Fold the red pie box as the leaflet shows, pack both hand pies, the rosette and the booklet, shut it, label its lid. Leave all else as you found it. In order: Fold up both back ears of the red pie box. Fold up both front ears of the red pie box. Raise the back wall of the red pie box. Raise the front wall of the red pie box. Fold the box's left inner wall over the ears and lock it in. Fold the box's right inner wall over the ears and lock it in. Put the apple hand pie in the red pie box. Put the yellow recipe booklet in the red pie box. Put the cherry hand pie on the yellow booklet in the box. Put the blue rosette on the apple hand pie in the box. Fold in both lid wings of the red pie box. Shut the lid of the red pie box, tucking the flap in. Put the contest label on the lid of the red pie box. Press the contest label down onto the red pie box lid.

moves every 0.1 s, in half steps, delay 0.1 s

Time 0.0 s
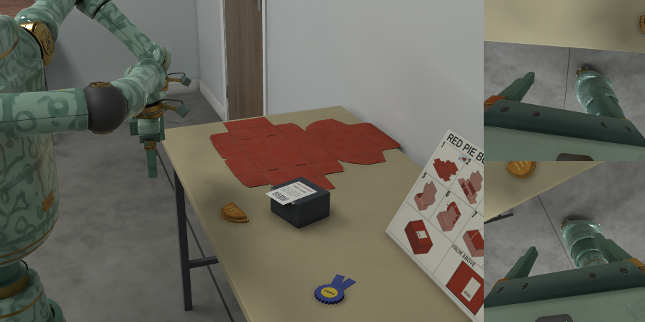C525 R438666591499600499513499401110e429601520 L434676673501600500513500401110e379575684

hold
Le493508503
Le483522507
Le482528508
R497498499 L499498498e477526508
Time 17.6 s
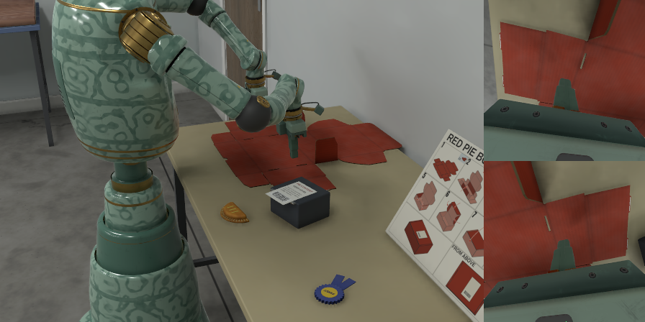C525 R528705680505600502530501405000e499642612 L504704759505600502530500405000e454606793

R417510414491500524500 L380510519492500523500
R421514417492500523500 L386512518492500523500e440510537
R437532435494500518500 L412530514494500518500e455524522
R460548458497500512500 L446550510497500512500
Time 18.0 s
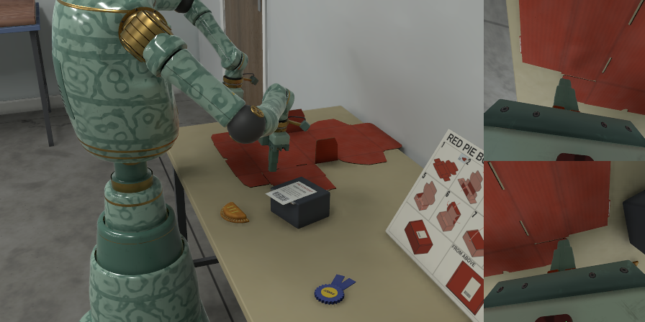C525 R510707662489599497530500405000e494642595 L479706763489599497530500405000e442607802

R482550479497500508500 L476552504
R495542493 L492540501
R497524499 L498520501
hold
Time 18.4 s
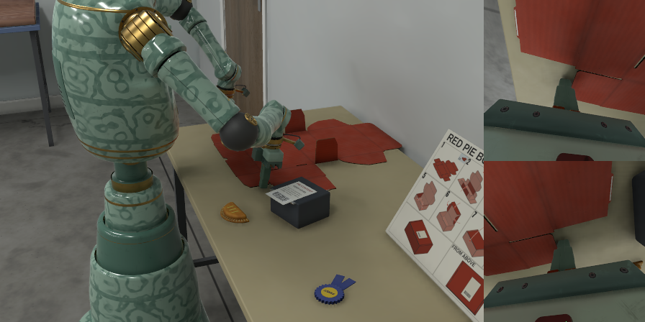C525 R505717657483598495530500405000e490645593 L472715765483598495530500405000e440613801

hold
R491504508 L501504491
R485500515 L504500483
R483498516 L505498481
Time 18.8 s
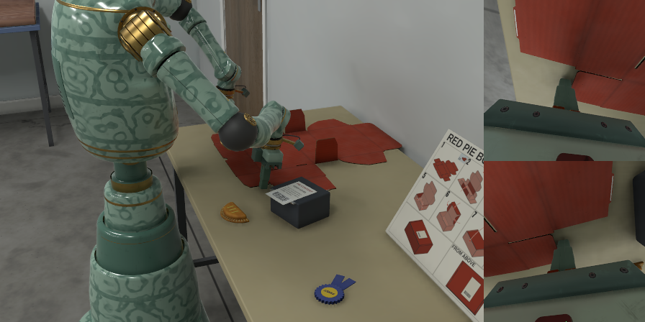C525 R505717657484599495529500404000e490645593 L472715765484599496530501405000e440613801

hold
R494486507503500501500 L501488493
R495474509 L502474490
R493458514 L504458485
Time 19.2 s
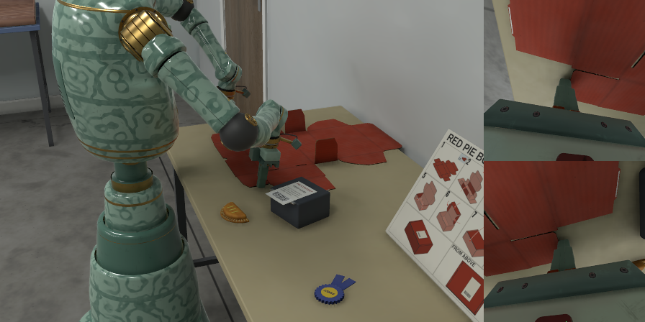C525 R503716658484598494530499404000e490645594 L472715763483598496530501405000e441613801

R492448521 L507448480
R488448529 L510448472
R490456528 L510456472
R499486498 L501484502
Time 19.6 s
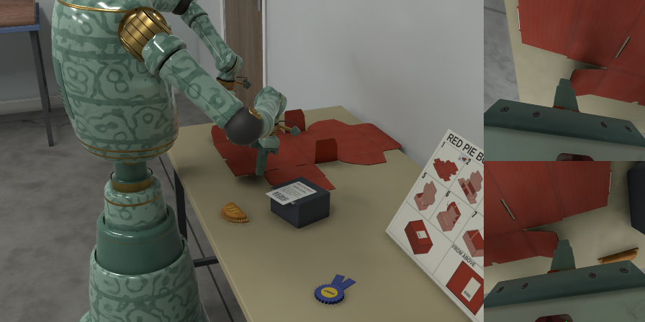C525 R502706661483598494529499404000e494641594 L473705760483598496530502405000e441607802

R510520467 L491518534
R510552467 L487554532
R503568488 L494570511
R498546505 L500546496
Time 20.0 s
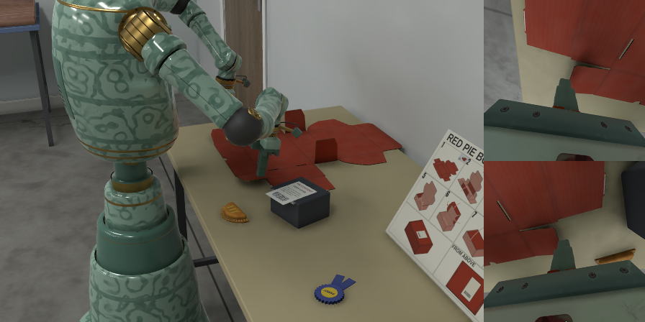C525 R503709657483598495529500404000e492642592 L472708764483598495530500405000e439609803

R497510512 L505508487
R495478513 L504478485
R492458517 L506460482
R490450526 L509452475e512470502
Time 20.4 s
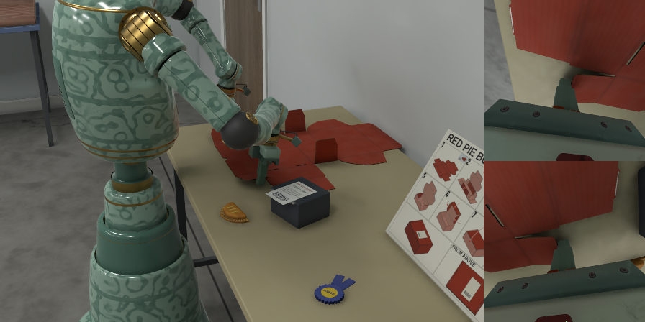C525 R503713659483598495529500404000e491644594 L473712762483598496530501404000e440612801

R489450535 L512450467
R486454543 L514452457
R483460551 L517458449
R481468556 L519470442
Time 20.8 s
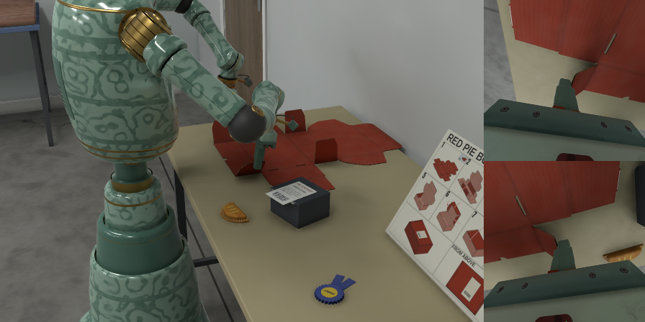C525 R501703666483598495529500404000e496641598 L475702755483598495529501404000e444606801

R480480561 L520482439
R480498561 L520498439
R481516558 L519514442
R485534550e482528549 L515536448
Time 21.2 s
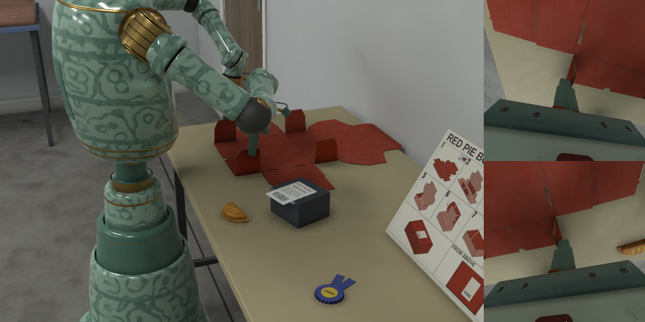C525 R497699678483598495530500404000e499641609 L479698743483598495530501404000e452605795

R486550539 L511552460
R491562524 L505560476
R495560509 L502558490
R498538501 L499538498
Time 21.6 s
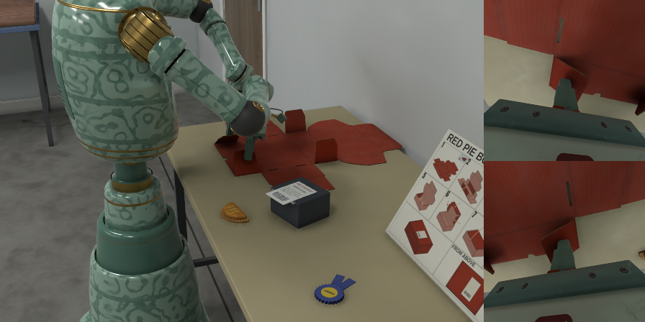C525 R494709687483598495530500404000e495647618 L481708734483598495530501405000e458613786

hold
hold
hold
hold
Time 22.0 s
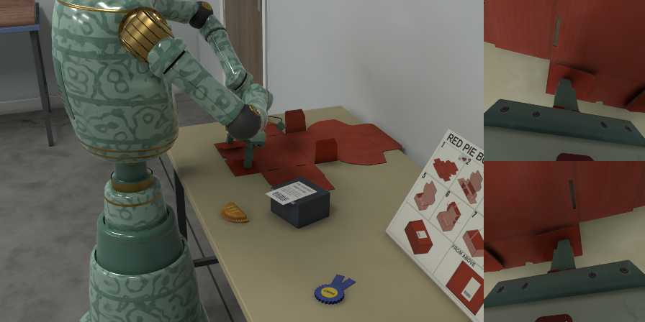C525 R494714687483598495530500404000e493649619 L481713734483598495530500405000e458616785

R500454500 L504456498501500497500
R500410500501494497500 L515418494502500495500
R502404499505476491500 L545426483506500482500
R499420498507458486514 L571456472508502473510
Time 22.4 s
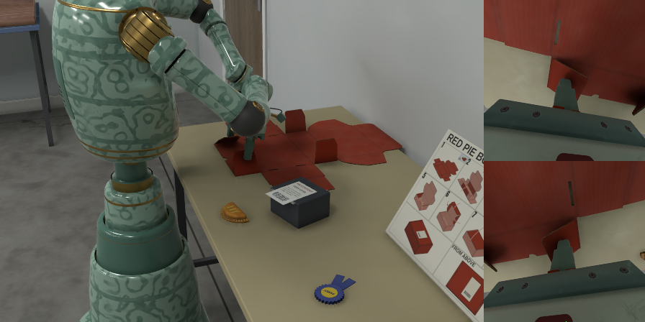C525 R494705687484599495531500405000e496645618 L483705733485599496530500405000e459611787

R501438497511444485500 L578478469509502470508
R502454495512434486526e506490484 L567490473509502475507
R502472490508430492500e499500483 L540496483506500484500
R503488486504430500520e497504482 L517498493503500492500
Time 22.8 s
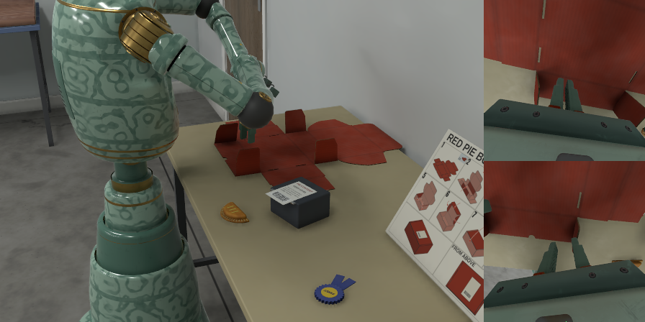C525 R495691687496600499565502424032e500640615 L498698727505600502529500404010e464607781

R504498483502428506500e495504483
R503502481501426508519e495504483 L504504494500500496500
R503504481502428510500e494504485 L530518468508500479500
R502504480502428510519e494504487 L556534439514500461540
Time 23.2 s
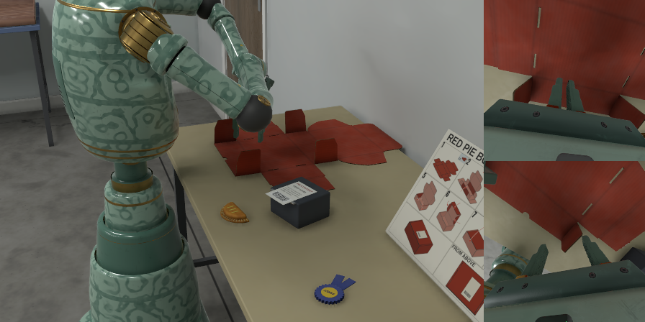C525 R495690683493600500595507469071e499641611 L500699726509600503529500404010e466608779

R506504478503426507500e495504489 L563538429516502456540
R504510479503432507520e494508492 L551538441512502462540
R502540488500458504500e481524497 L531542465507500475540
R501572497 L512544486504500489540
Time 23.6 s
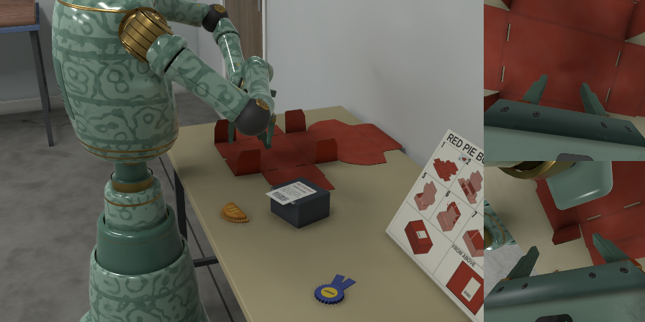C525 R496691679487599497597514522110e498642608 L512707713536593513529502404067e472617763

R501588502500498500500 L501546497501500497520e495528478
R503584501 L497544499
R502552499 L500530500
hold
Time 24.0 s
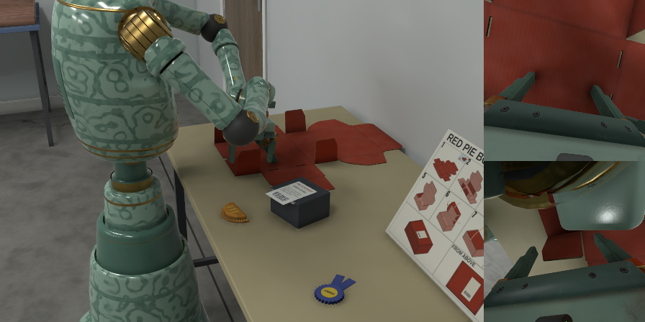C525 R496708679486599496595515529110e491650610 L513714712541590513529501404108e471622759

L498528501504500505500
R503500501
hold
hold
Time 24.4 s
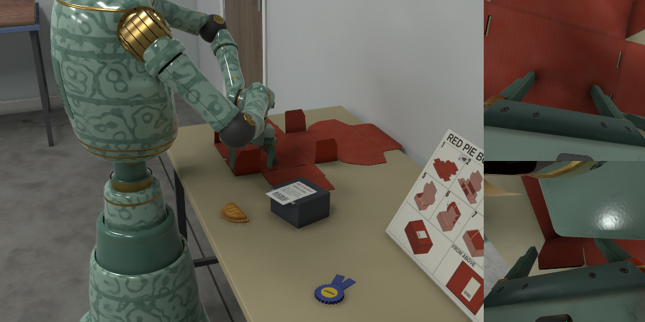C525 R496710679486599496595514528110e490651610 L513714712542590512529500404109e470623760

R504500500
R506500499
hold
hold
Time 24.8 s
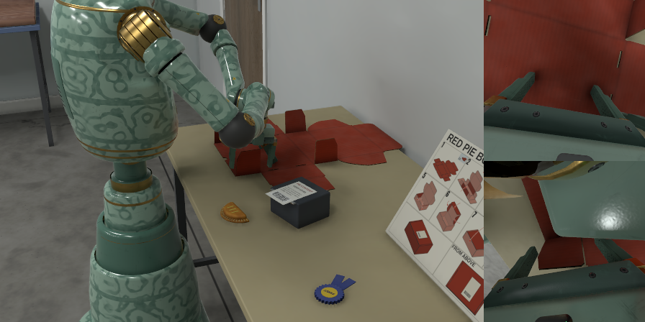C525 R496710679486599496595514528110e490651610 L513714712542590512529500404109e470623760

hold
R513502505
R522502510
R524488509
R527468506499500498500
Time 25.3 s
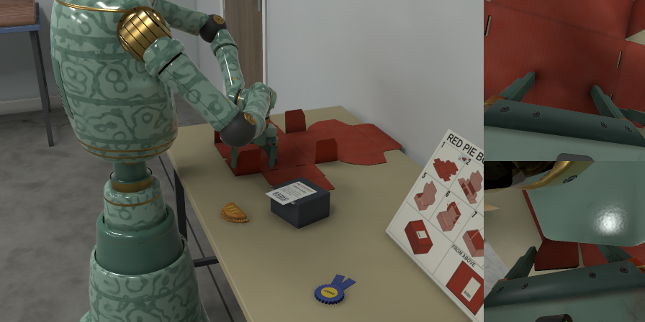C525 R498710680486599496595514528110e490650611 L513714712542590512529500404109e470623760

R536454508500500496500
R551446513504500489500
R569446518507500480500
R580452520507500471500
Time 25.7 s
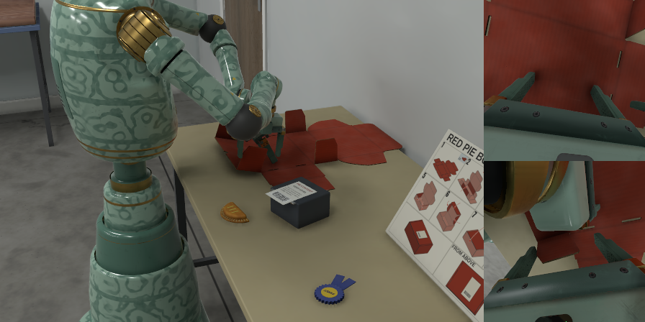C525 R504701682489599497595511528110e495646612 L513714712542590513529500404109e470623759

R578470519507500471500e508494509
R568488517506500478491
R551506513503502488500
R541512509502500495474
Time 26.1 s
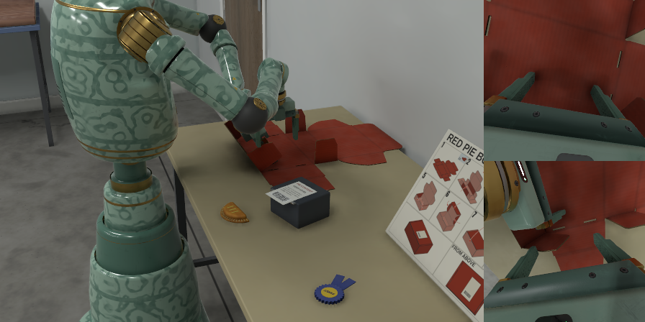C525 R518693686506600501596494529101e498643615 L513714712542590513529500404109e471623760

R532488508501500497500
R537458510
R557468517
R579496523502500499512
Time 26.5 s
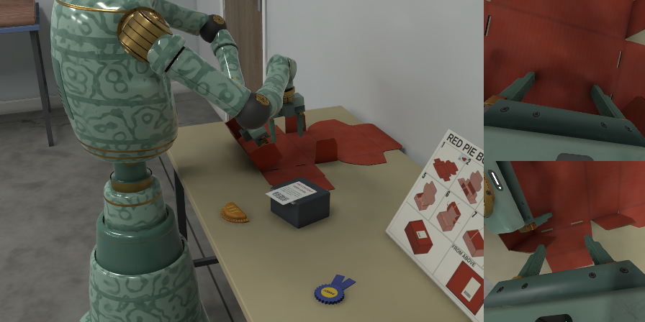C525 R526690688508600502596492528075e500640618 L513714712542590513529500404109e471623760

R590510527
R590514527500500500521
R590514527
R585520525502500499512
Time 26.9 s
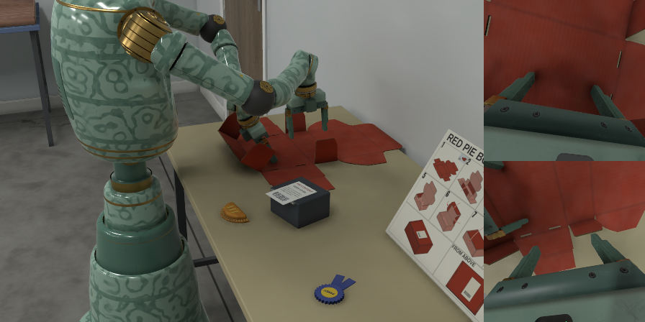C525 R544690693508600502596492528098e503636629 L513714712542590513529500404109e471623760

R555554516
R517590504
R494590496499500498500
R484564494
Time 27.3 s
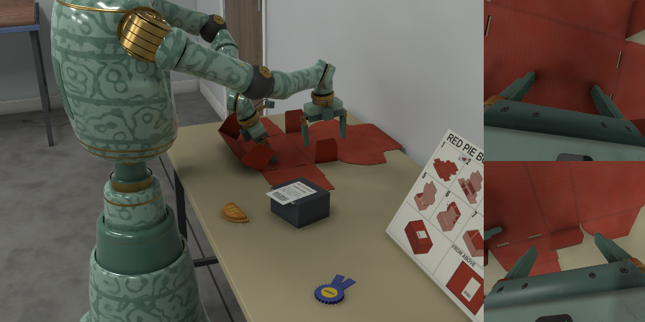C525 R555701696507600503596492528110e502632643 L513714712542590512529500404109e471623760

R482520493
R479484492
R468462487
R456452484
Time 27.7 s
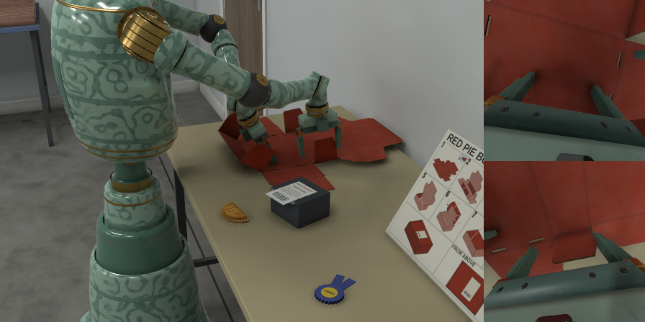C525 R551706695509600502596491528110e500636640 L513714712542590512529500404109e471623760

R443456479499500507500
R431466477498500510500
R431480477497498512500
R439494480497498512487 L499522503503500507500
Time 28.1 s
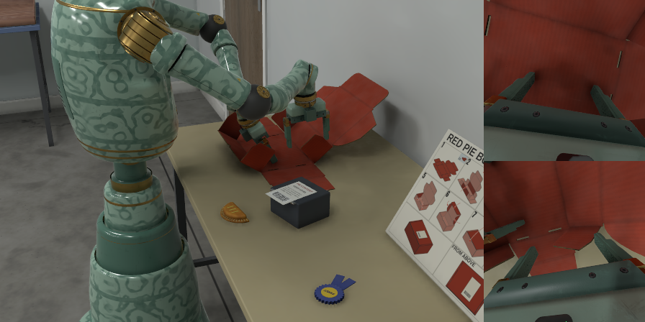C525 R539696691507600502596493528110e500640627 L513714712542590512529500404109e471623760

R454508485496500511500 L500500511497500523500
R467518488497500508468 L501476523490500537500
R480518493 L497472545489500535500
L486486558490500533500
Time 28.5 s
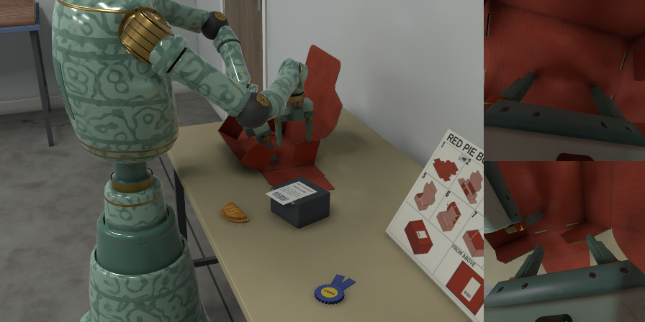C525 R529696688502600501596498529073e499643621 L514712714528596509529500404110e471619762

L481500567492500532500
L482502571492500527500
L475502585493500520500
L475504593497500512500e466490558
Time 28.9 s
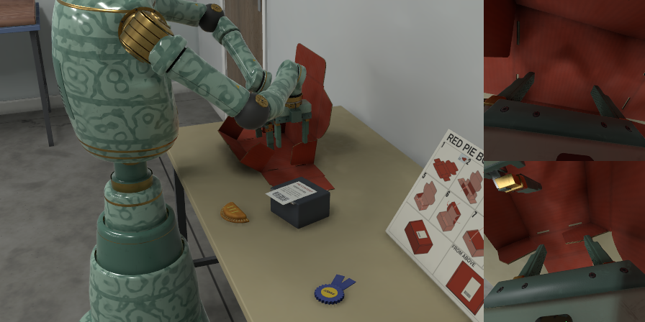C525 R528696688501600501596498529073e498643621 L510711727506600502529500404110e468616772

L496504578501500506500
L528502549502500504500
L551502524503500503500
L560508509505500502500
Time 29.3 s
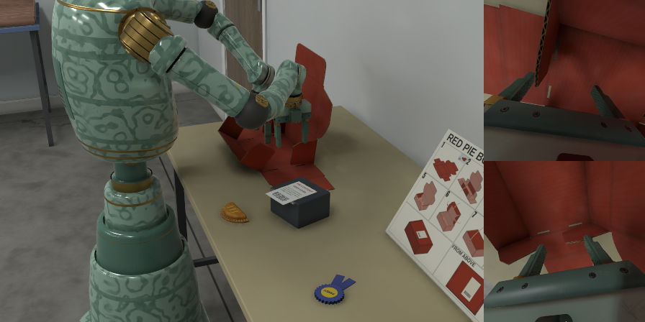C525 R528696688501600501596499529073e498643621 L510711744500600501528500404110e463615779

L542528502
R497500499 L515546500
R488472497 L502536499
R475444493
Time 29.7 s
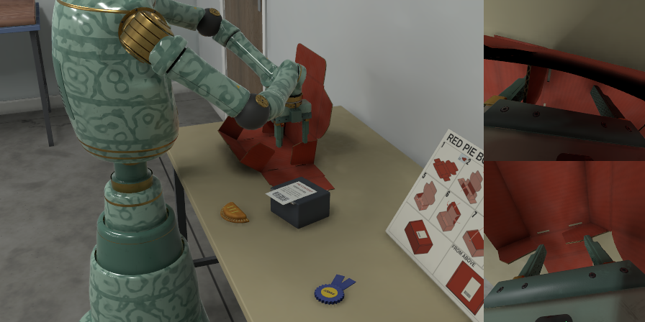C525 R528696688501600501596499529074e499643621 L519715745499600502528502404109e466620772

R455454487498500505500 L498528501
R432480479499500507518
R419492478499500507500
R423500478497500508535
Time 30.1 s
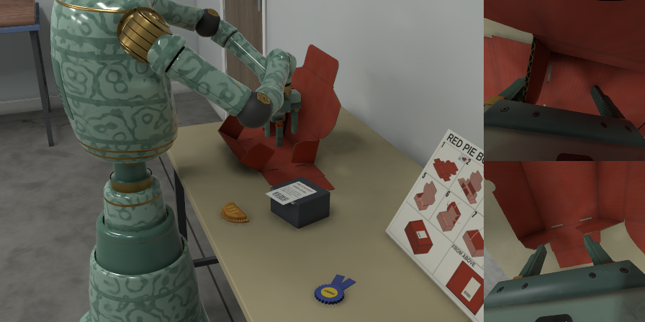C525 R517687685499600500596501529075e500640615 L519715745500600500528500404109e466621772

R456534488
R489562496
R503548501
hold
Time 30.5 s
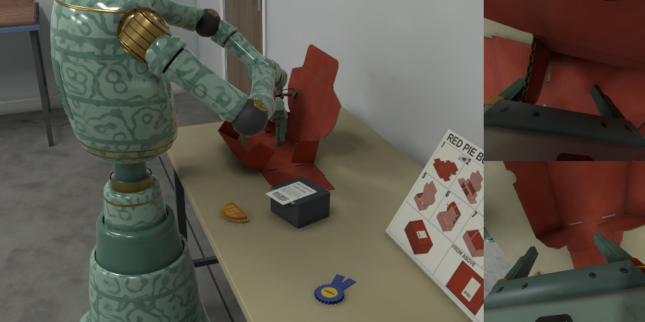C525 R507693682496600499596504529110e497644611 L519715745501600500528500404109e466621773

hold
hold
R504502500
R505504502
R512510503
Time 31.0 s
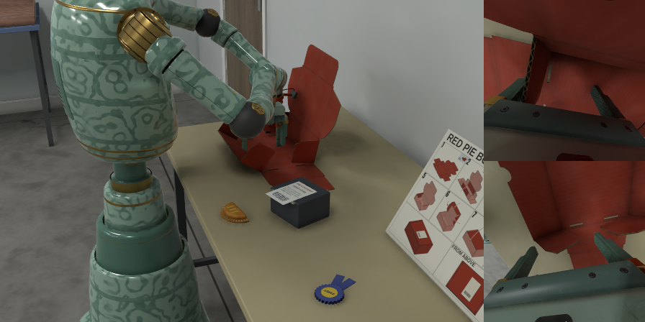C525 R507695682496600499596504529110e496645612 L519715745501600500528500404109e466621773

R519514505500502500500
R534500509502502495500
R549484514505500487500
R562484517506500482500
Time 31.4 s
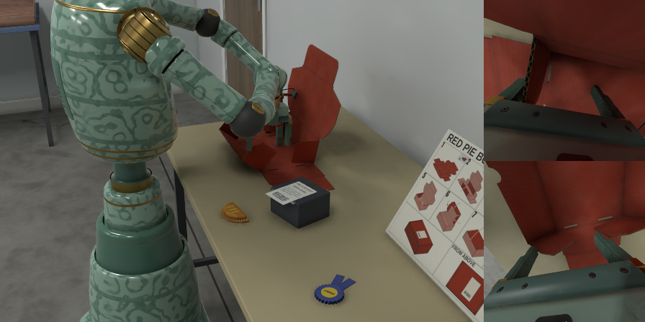C525 R511696683499600500596501528110e496645613 L519715745501600500528500404109e466621773

R567492519504500483500
R559502516502500490500
R547510513501500497500
R528514510499500507500
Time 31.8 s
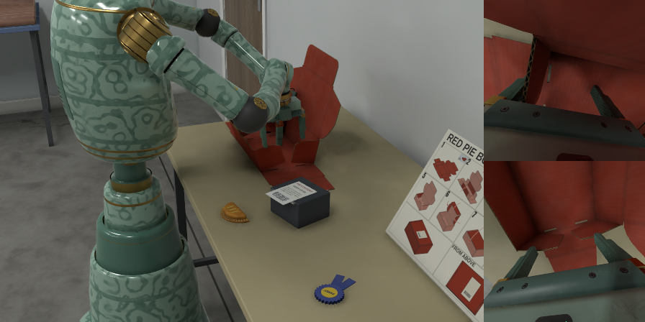C525 R523694687507600502596492528110e498643616 L519715745501600500528500404109e466621773

R512518503496500515480
R505522502497500512500
R503526501
R504528498
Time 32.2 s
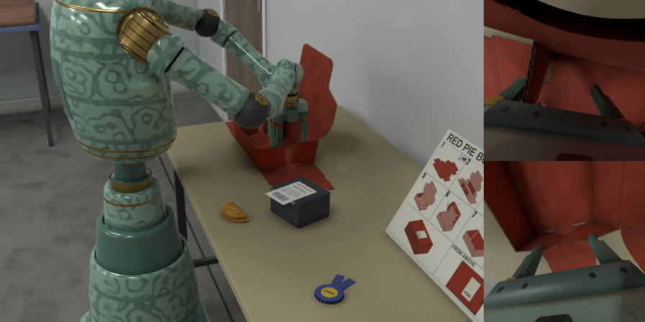C525 R525695688500600500596500528089e499642620 L519715745501600500528500404109e466621772

hold
hold
L490480498
R503530497499500503493 L483434496e501440532
L486398497e501418539
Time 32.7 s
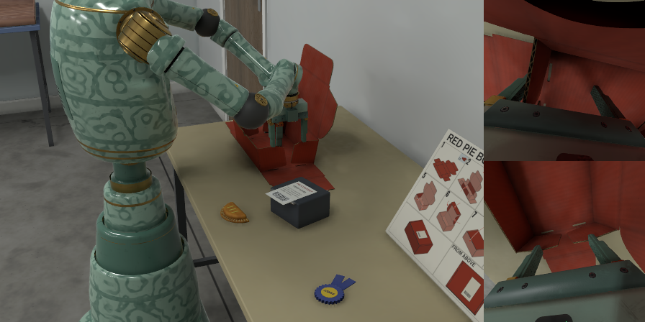C525 R526696688501600501596498528089e499642620 L518714744500600500528500404110e465620774

R501528497498500505493 L481396502e491420541
R501530497 L469422524500498504500e477440547
R501528497498500505493 L459454550498498505481
L447482575498500505500
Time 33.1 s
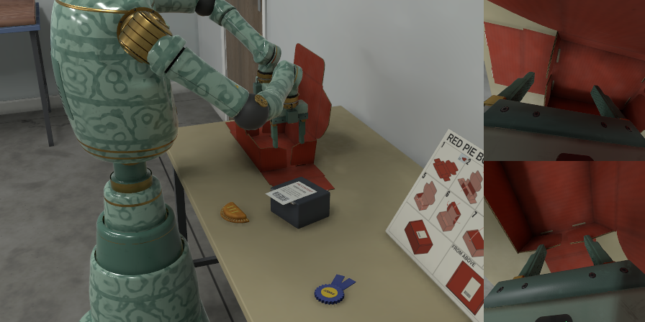C525 R526697688502600501596498528073e499642620 L513693746500600502529502404110e463604783

L439498587498500505468
L437504592498500505500
L437504592496500506473
L439506591
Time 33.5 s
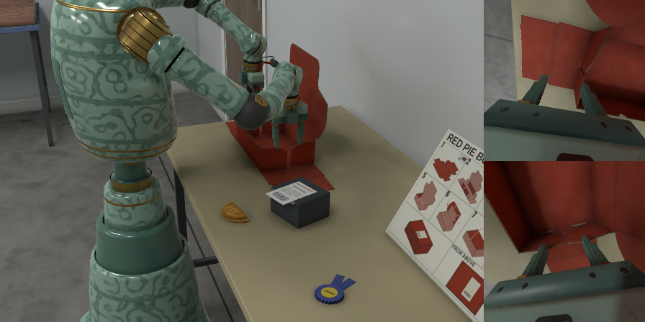C525 R526697688501600501596499528065e498643620 L500691764497600501529501404063e449601798

L443514590498500505473
L453532583498500505500
L464554574499500503492
L478576560e487530501
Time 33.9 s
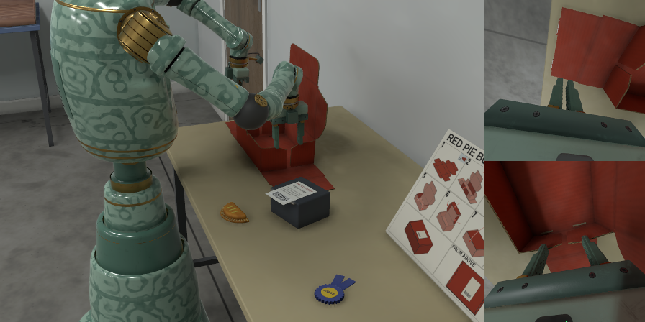C525 R526697688501600501596499528065e498643620 L487694783494600498528500404008e434602807

L487586545501500502500
L496574526
L501558508
L504540500
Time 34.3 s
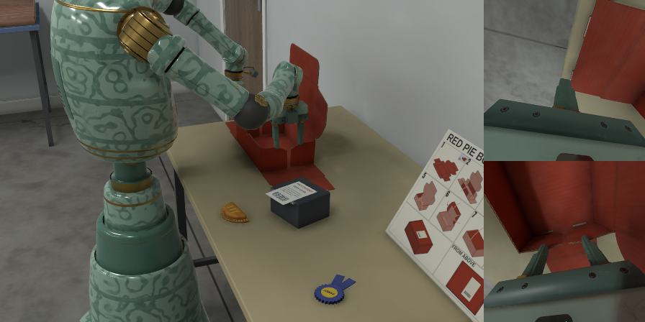C525 R526697688501600501596499528065e498643620 L483710793493600498528500404000e433610806

L504528498
L504516498
hold
hold
